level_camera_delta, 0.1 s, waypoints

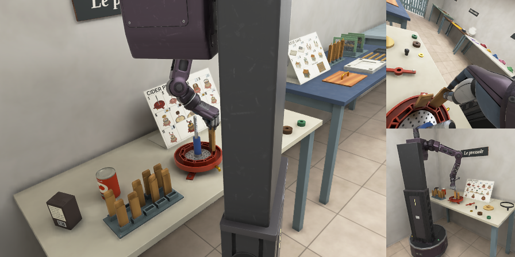R 30 511 971, 9 98 16, 96 -5 -26, 0, tips 12 33 105, 14 47 106, 6 36 57, -8 34 52, -18 34 46. Base. Camera 670, -4 47 88, 100 8 0

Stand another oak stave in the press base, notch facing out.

R500506500500500500500t502504498i501495499m500500500r499500499l500500500 B500500500
